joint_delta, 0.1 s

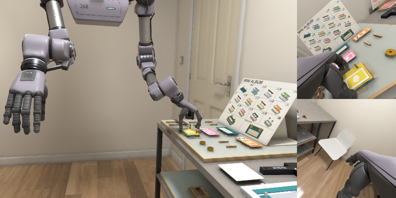R joints 21 -12 73 -14 -58 4, 606 -172 991, 0 0 -100, 100 0 0, 96, tips 15 -12 123, 26 105 124, 5 106 125, -16 106 122, -40 102 103. L joints -24 7 90 -34 -71 105, 231 424 858, 0 2 -100, -1 -100 -2, 68, tips 15 -5 124, 24 -88 126, 5 -88 125, -11 -40 66, -27 -37 59. Torso joints 749. Base. Camera 1258 -31 1154, -96 23 -15, 23 97 3

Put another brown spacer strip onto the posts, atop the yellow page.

L498501507501496497499t500498500i500500500m500501500r500500499l500500500 B500500500
